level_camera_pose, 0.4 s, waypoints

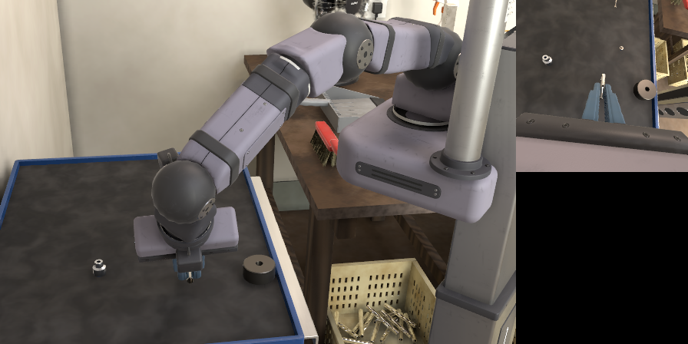R -86 594 832, -5 81 59, 99 -6 16, 10. Camera 634, 1 46 89, 100 -3 0
R478649458495581559599494516010

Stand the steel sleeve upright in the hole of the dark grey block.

R485643460523593528592470525000
